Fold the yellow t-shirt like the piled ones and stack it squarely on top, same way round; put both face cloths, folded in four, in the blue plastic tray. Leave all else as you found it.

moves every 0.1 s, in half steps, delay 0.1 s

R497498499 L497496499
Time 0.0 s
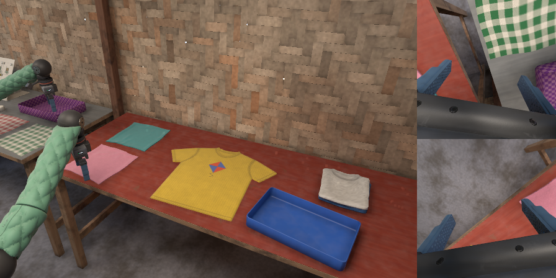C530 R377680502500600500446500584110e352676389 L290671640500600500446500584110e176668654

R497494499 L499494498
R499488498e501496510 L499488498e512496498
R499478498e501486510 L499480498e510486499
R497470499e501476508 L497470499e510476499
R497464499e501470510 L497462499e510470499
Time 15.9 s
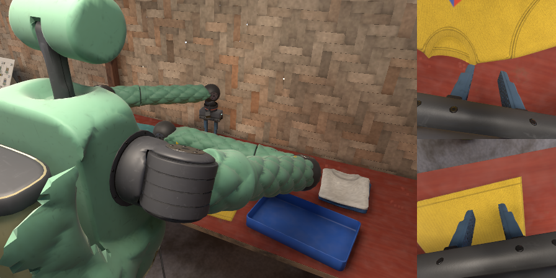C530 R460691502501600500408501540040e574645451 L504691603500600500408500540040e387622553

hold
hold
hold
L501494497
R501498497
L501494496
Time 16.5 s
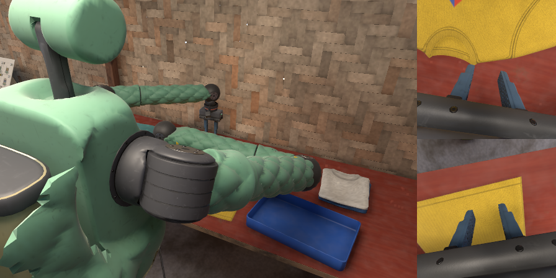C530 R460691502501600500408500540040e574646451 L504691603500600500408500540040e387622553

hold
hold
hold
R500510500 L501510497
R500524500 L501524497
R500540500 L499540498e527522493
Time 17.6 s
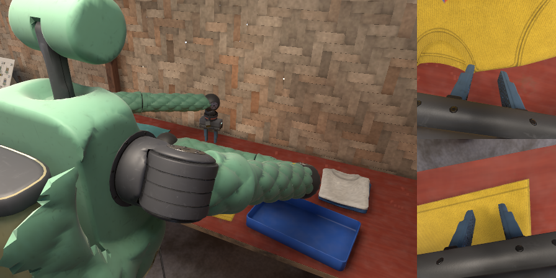C530 R461706504500600500408500540040e573652448 L504705603500600500408500540040e389628551

R500540500e494526487 L499542498
R499526498 L500526500
R499512498 L499512498
hold
hold
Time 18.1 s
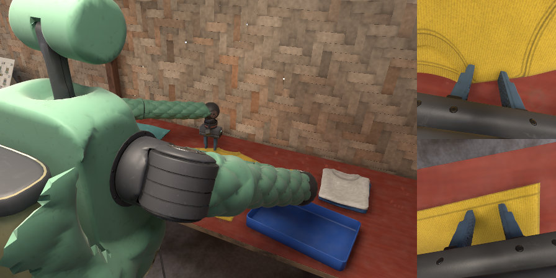C530 R460715504500600500408500540040e571656446 L504715603500600500408500540040e391633550

hold
R501498497 L501498497
R501502497 L501500497
R501504497 L501502496
R499504498 L501502496
R499502498 L501502497
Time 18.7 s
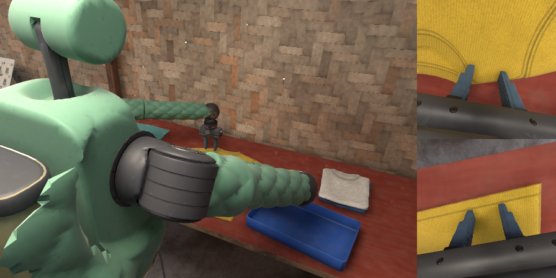C530 R460716504500600500408500540040e571657445 L504716603500600500408500540040e391634549

R499502498 L499502498
R501504497 L499504498
L499504498
R499504498
R499504498498500501500
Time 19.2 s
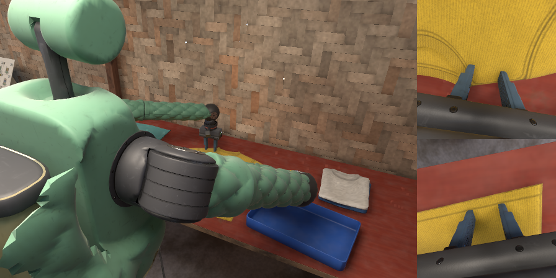C530 R460717504500600500408500540040e571657445 L504717603500600500408500540040e392634549

hold
R499502498
hold
hold
L499502498
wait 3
R499504498501500502495 L499502498500500500495
hold
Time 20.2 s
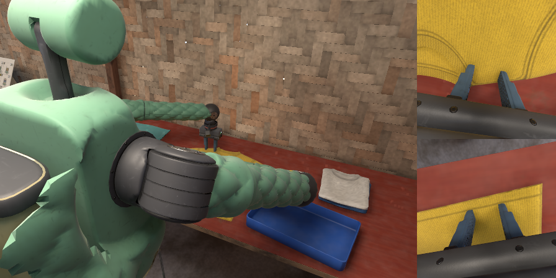C530 R460717504500600499408500540040e571657445 L504717603500600500408500540040e392634549

R501502497
hold
R499502498
hold
R499502498500500500495 L499502498501500502495
hold
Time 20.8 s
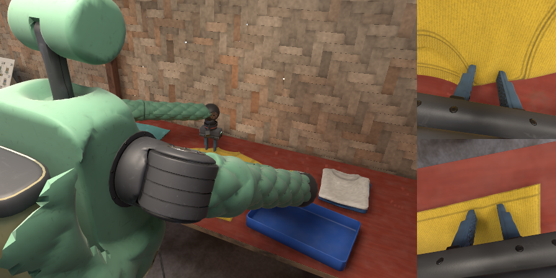C530 R460717504499600500408499540030e571657445 L504717603500600500408500540031e392634549

hold
hold
hold
hold
hold
hold
R499504498
hold
R499502498
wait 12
L499504498
R499504498
hold
L497502499
R499502498
hold
hold
L499504498
R499504498
L499502498
hold
hold
R499502498
hold
hold
hold
hold
R499504498
hold
hold
hold
R499502498
hold
hold
hold
R501504497
hold
R499502498500500500495 L497504499500500500495
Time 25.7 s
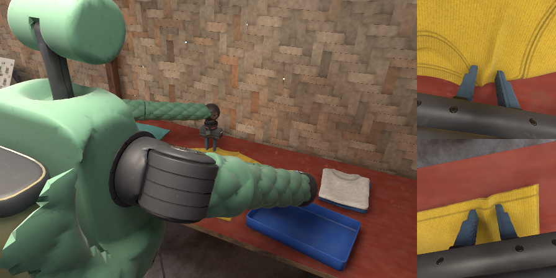C530 R460717504499600500408500540030e571657445 L504717603500600500409500540030e392634549

hold
L497502499502500499494
R501504496
R501504496502500499495 L499504496500500500495
hold
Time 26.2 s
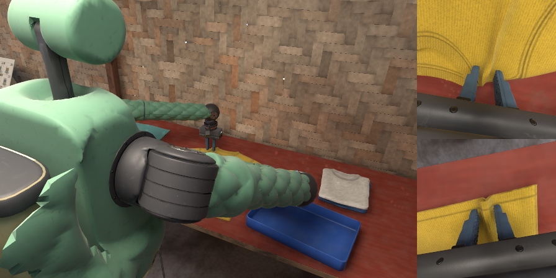C530 R460717504499600500408500540021e571657445 L504717603500600500409500541020e392634549

R499502498500500500500 L499502498
hold
R499504498500500500494 L497502497501500502495
hold
hold
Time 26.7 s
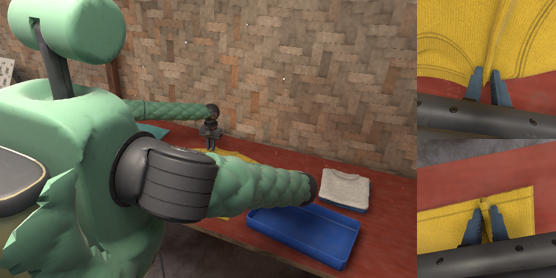C530 R460717504500600500408500540015e571657445 L504717603500600500409500541015e392634549

L499504498
R499502498500500500495 L499504498500500500495
hold
L497502499
R501504496
R501504496500500500497 L497504499500500500497
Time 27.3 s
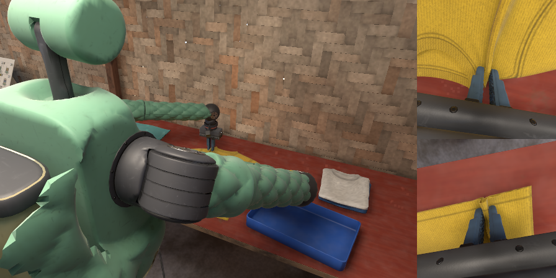C530 R460717504500600500408500540010e571657445 L504717603500600500409500541011e392635549

L497502499500500500497
R499502498
hold
R501504497
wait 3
R501502497 L497504499
hold
hold
L497502499
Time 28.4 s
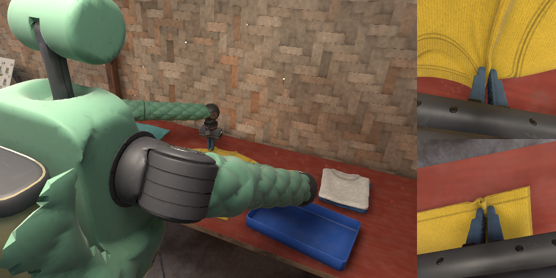C530 R460717504500600500408500540006e571657445 L504717603500600499409501541007e392635549

R501504497
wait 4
R501502497
hold
hold
R499504496
hold
hold
R501502497
hold
hold
R499504498
hold
hold
hold
L497504499
R501502496
hold
R499504498 L497502497
hold
hold
L499502498
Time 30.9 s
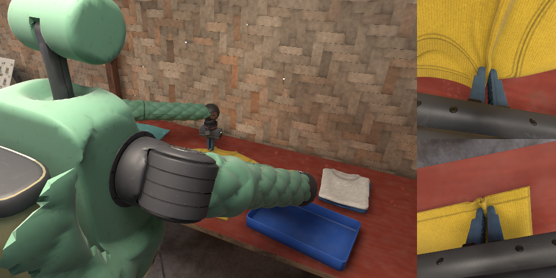C530 R460717504500600500408500540006e571657446 L504717603500600500409500541006e392635549

hold
R501502497
L497504499
hold
R499504498 L499502498
hold
hold
hold
R499502498
hold
hold
hold
R501504497
hold
hold
hold
R501502497
hold
hold
hold
R499504498
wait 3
R501496496 L497496499
R501488496 L497488499503498501500
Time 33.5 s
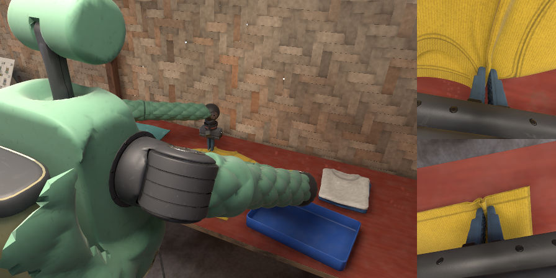C530 R460717504500600500408500540006e571657446 L504717603500600500409500541006e392635549

R501480496500500500495 L497478499503498501495
R502472495 L499468496
R504468494 L502466495
R507466495 L504466494
R511468494 L509470495
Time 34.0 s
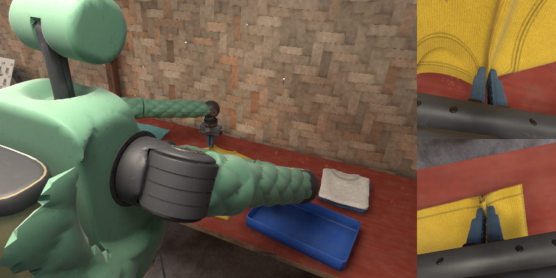C530 R461712504500600500408500540005e572654446 L504712603500600501408499540006e390632550

R513470494 L511470494
R514474491 L514470491
R516472490 L516468490
R516472490 L519470489
R518472490 L519472489
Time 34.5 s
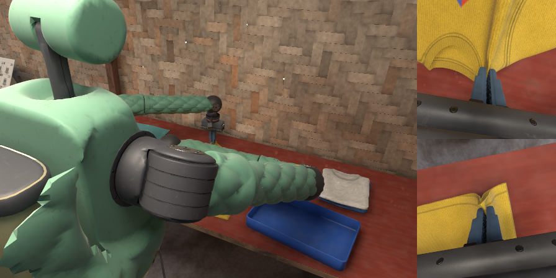C530 R464705502500600500408500540003e576651445 L507705602500600501408499540004e392630551

R516478492 L518478490e533492497
R513484494 L512484492
hold
L501494497
hold
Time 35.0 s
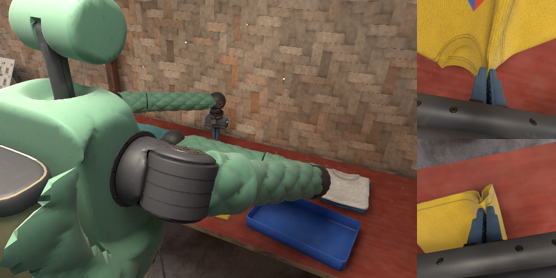C530 R468700501500600500408500540003e579648444 L511700600499600501408499540004e394627551

hold
hold
hold
R499496496 L499496498
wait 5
R504490494 L505488496
